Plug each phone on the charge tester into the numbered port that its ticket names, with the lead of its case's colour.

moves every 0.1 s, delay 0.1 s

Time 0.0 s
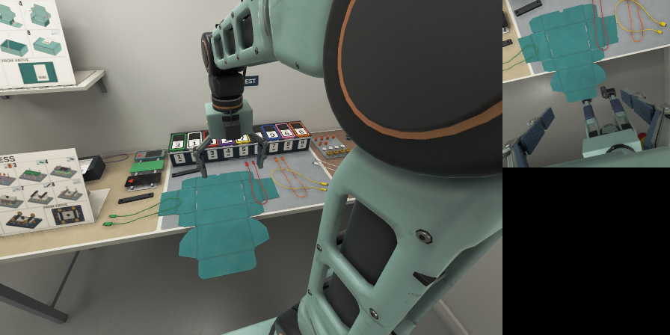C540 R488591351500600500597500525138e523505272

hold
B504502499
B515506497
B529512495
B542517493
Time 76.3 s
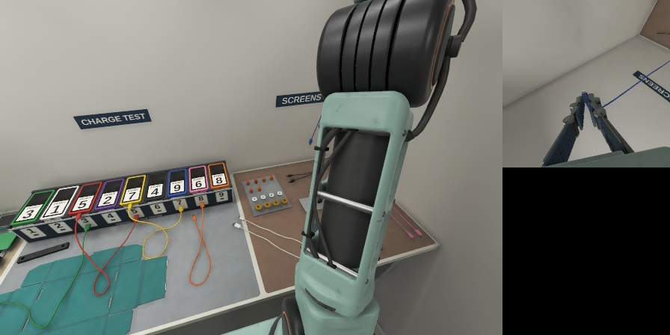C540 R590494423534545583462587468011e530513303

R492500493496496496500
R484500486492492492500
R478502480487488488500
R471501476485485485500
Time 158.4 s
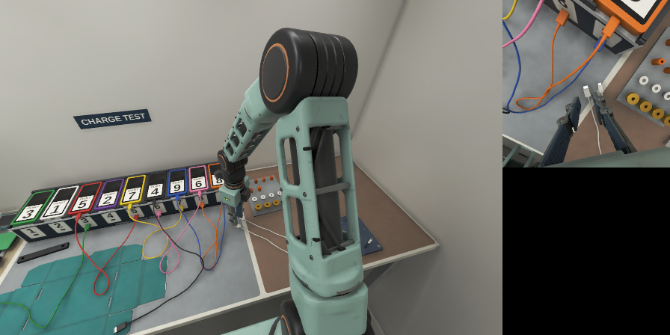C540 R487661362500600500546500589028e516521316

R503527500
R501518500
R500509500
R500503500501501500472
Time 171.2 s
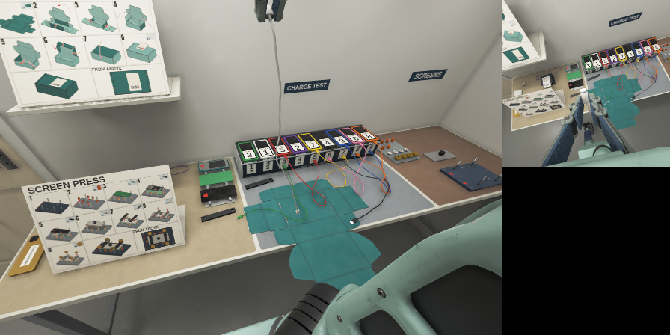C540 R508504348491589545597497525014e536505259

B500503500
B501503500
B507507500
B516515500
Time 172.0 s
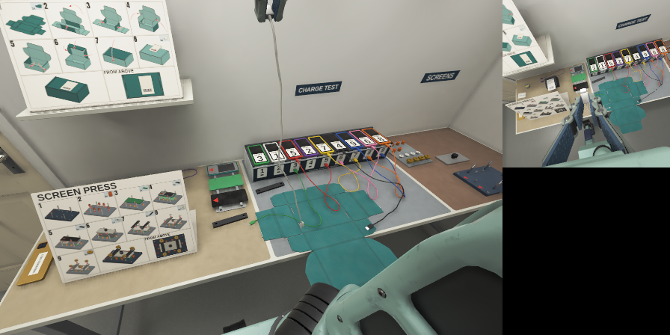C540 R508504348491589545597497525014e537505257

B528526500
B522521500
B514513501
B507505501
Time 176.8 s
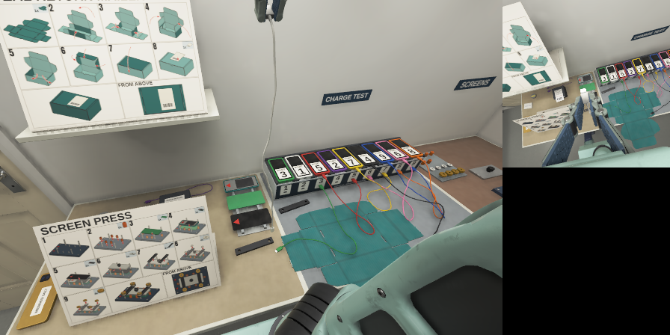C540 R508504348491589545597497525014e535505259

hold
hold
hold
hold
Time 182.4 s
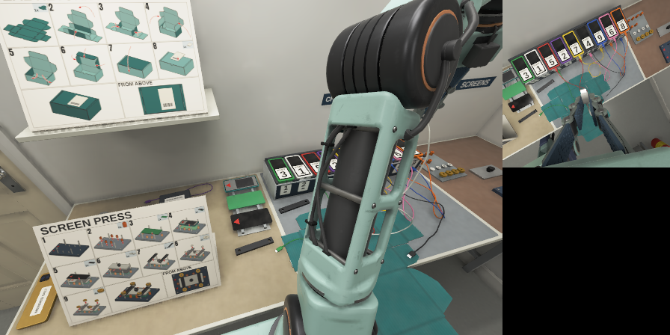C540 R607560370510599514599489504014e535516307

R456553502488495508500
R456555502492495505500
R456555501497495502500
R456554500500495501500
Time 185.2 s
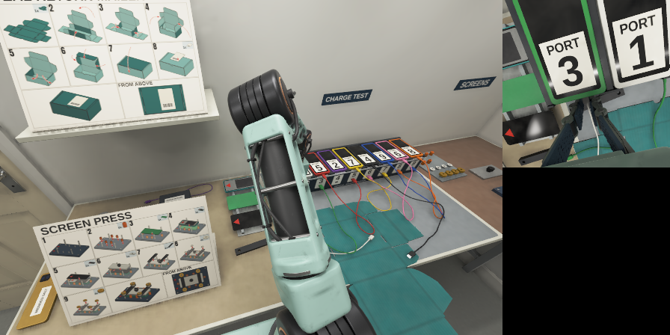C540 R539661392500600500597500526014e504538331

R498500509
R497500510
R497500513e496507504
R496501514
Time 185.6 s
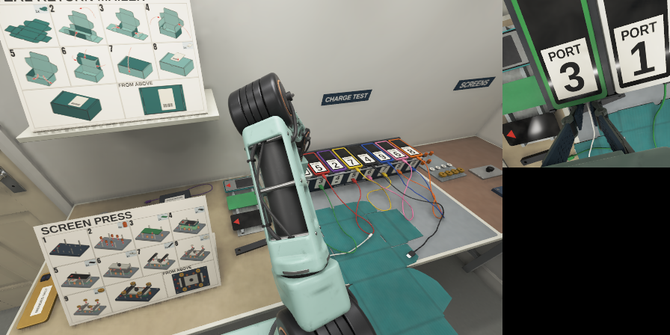C540 R538661394500600498597500525014e504540333

R497501512
hold
hold
hold
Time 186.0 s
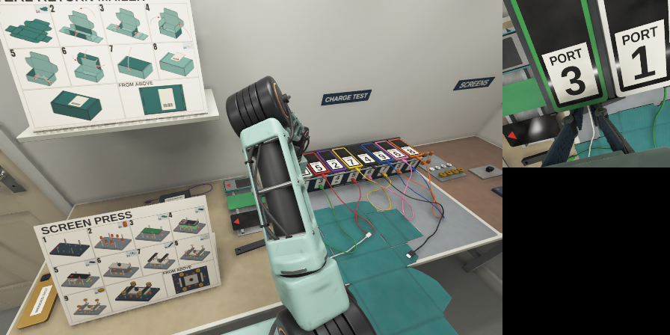C540 R538661396500600498597500525014e503541334

R499500505
R500499500502500500510
R500499499502500500509
hold
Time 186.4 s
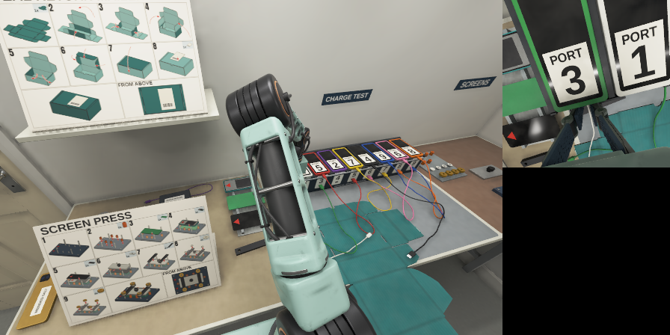C540 R538661395500600499597500525017e503540332

hold
R500499500
R500493499500499500500
R499487496500496500500
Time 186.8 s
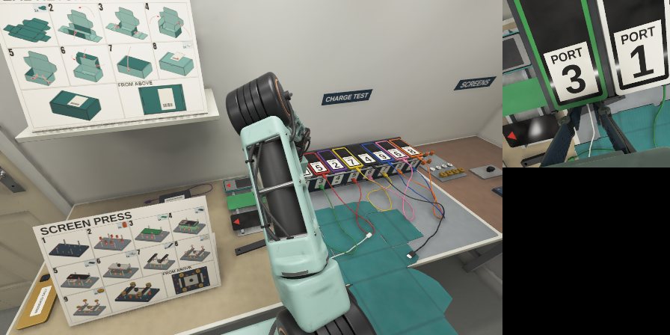C540 R538660394500600500597500526024e504539332

R497484486500486500500
R495486475499475500500
R493491467500468500500
R491496463500464500500
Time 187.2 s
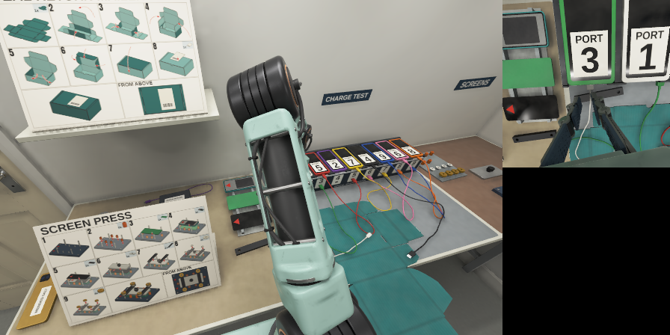C540 R536654387500600500586500550024e505532326

R491499462499462500500e509478476
R492500462499461500500e509480477
R492500462499462500500e511481476
R492500461499462500500e512482476
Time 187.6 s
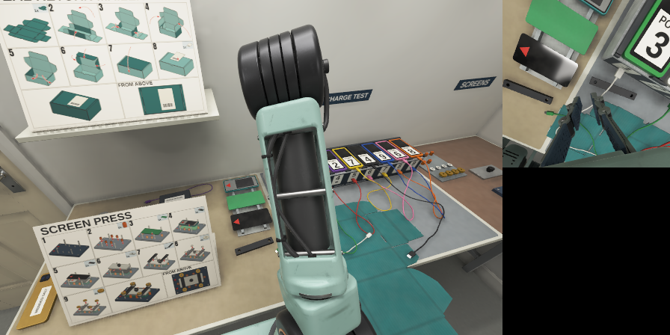C540 R533654370500600500545500589024e509522314

R492500461499462500500e512484476
R492500462499462500500e512485476
R492500462499462500500e512487476
R492500463499463501500e511489477
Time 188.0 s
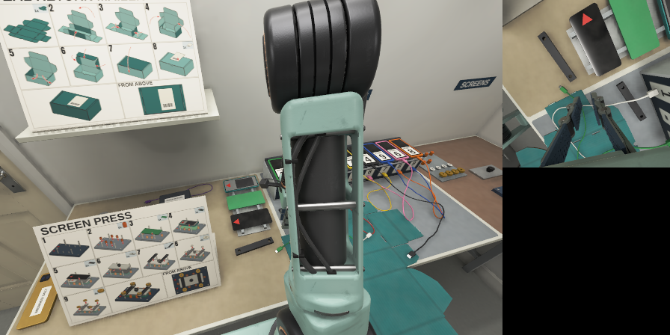C540 R530654355500600500496500600024e515514303

R493502467499468501500
R495504474500474500500
R497506484500484500500
R499507493499493500500
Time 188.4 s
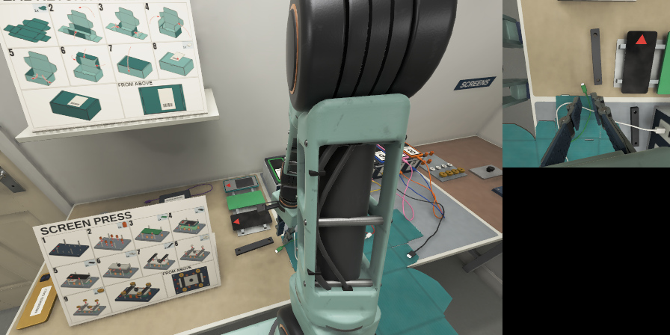C540 R527655340500600501447500585024e519510295

R500505498
hold
hold
R500506500500504500497
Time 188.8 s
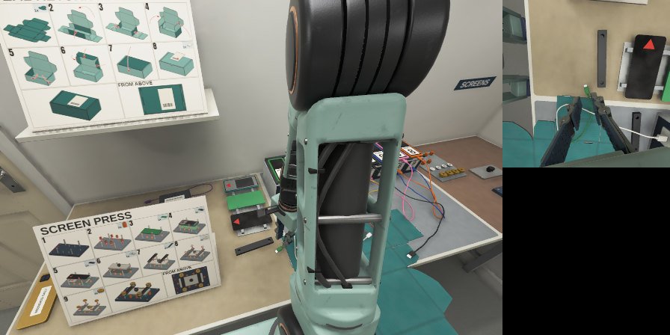C540 R527656339500600500444500583024e519510296

R500514500500509500500
R500525501500514500500
R500531501500515500500
R500528501500510500500
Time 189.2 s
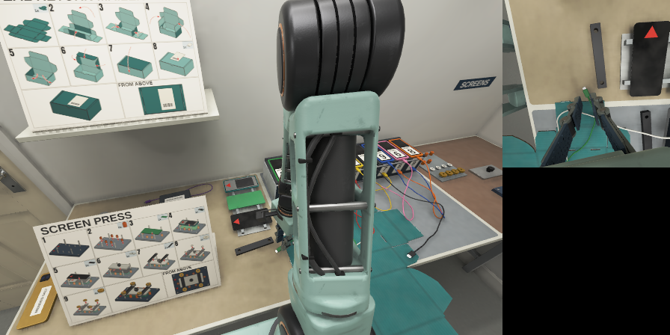C540 R527664340500600499457501590021e518513303

R500521500501504500500
R500510500501501500500
R500503499500500500479
hold
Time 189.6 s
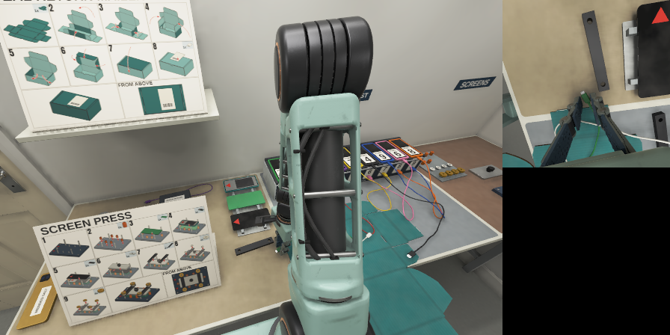C540 R527671340500600500463500593020e518518312

hold
R500501499500500500500
hold
hold
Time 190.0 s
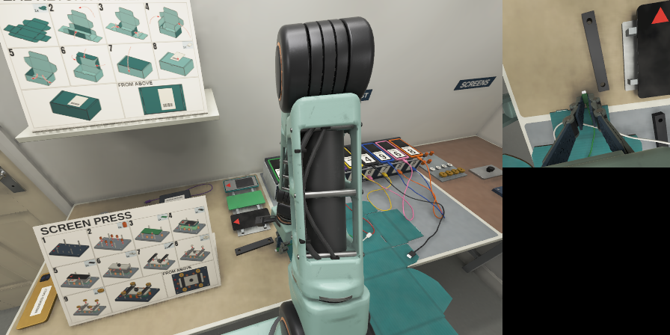C540 R527672340500600500463500593011e519518312

R500500499
R500493499
R500482500500501500500
R501467504500504500500
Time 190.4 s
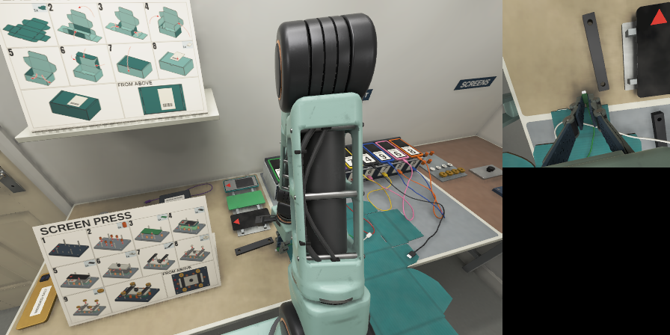C540 R527669339500600500463500593011e519518311

R502456509500508500500
R505458519500518500500
R508467528499528500500e493496488
R510481534499534500500
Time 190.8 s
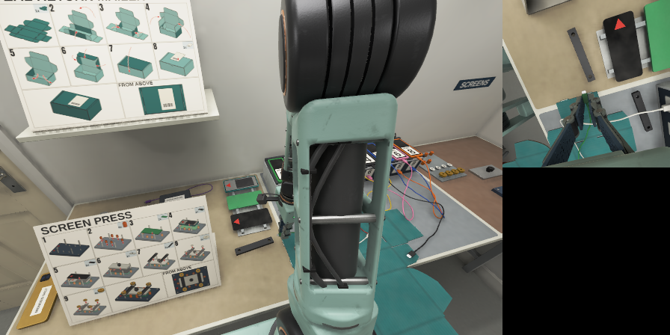C540 R528652346500600501483499598011e517511296

R510490538500538500500
R511496538500539499500
R511497539500539500500
R511497538500539500500
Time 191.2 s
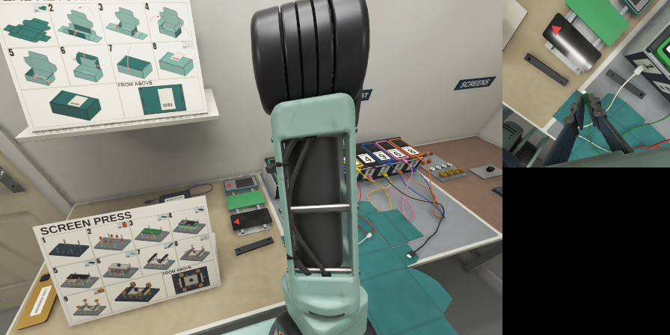C540 R533648361500600499539501592011e513514302

R511497537501538500500e486517525
R511497538501538499500
R510497539501538499500
R508497537501533500500
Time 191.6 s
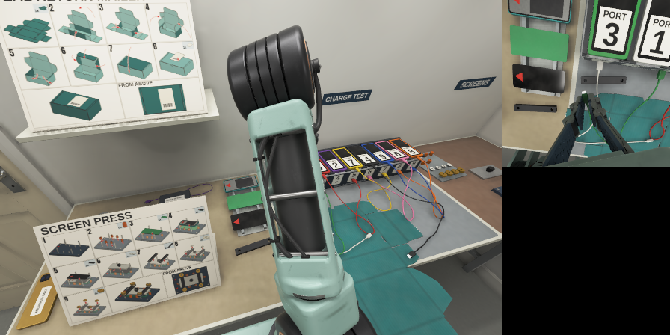C540 R537646378500600499583500556011e507522314

R506498533501527500500
R502499525500516500500
R499500517500506500500
R499500508501501500500
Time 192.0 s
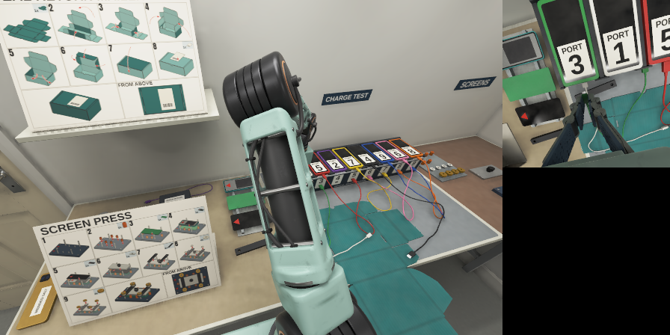C540 R539646391500600499597500526011e504530323

hold
R500499500
hold
hold
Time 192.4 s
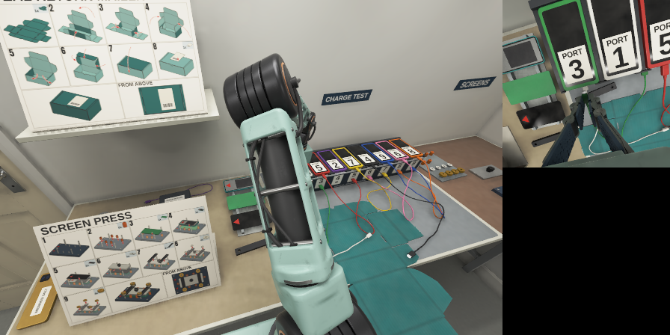C540 R539646392500600500597500526011e504531324

R499500503
R498500507
R498500508
R498500508
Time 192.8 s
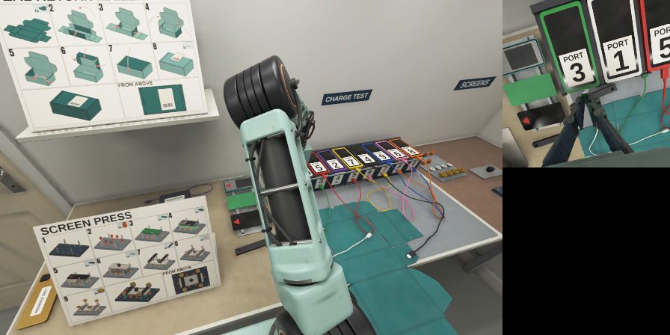C540 R538645394500600500597500526011e504532325

R498501507
R498500509
R497500511
R497501511
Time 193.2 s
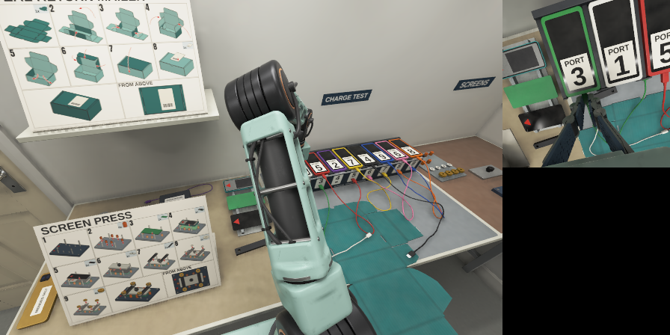C540 R538645397500600499597500526011e504534327

hold
R498501510
hold
hold
R499500505e497499497
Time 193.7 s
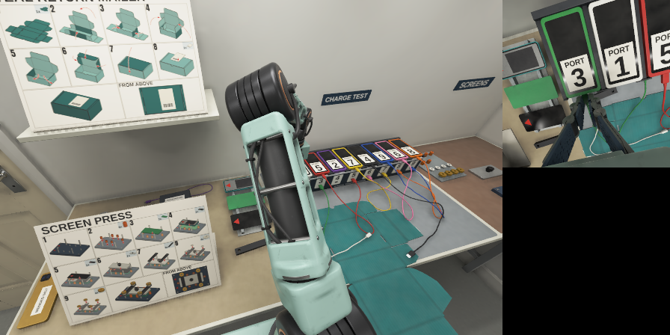C540 R537645397500600498597500525011e504535329

R500500500502500500510
hold
R500500499501500500500
hold
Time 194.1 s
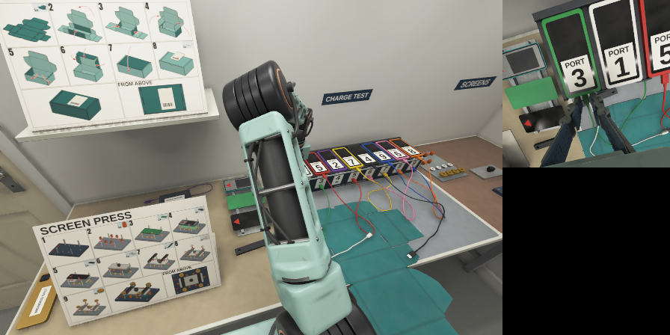C540 R538645396500600499597500525021e503534327

R500498499
R501493498
R501486496
R496482493500497500500
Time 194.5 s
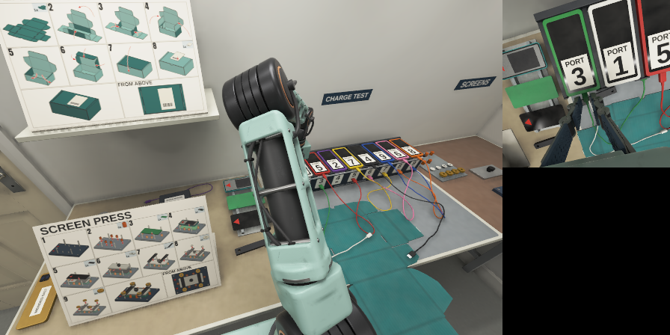C540 R538643395500600500597500525021e503533326

R489482491502493501500
R477491490507486503500
R466503490512480505500
R457510490516475508500
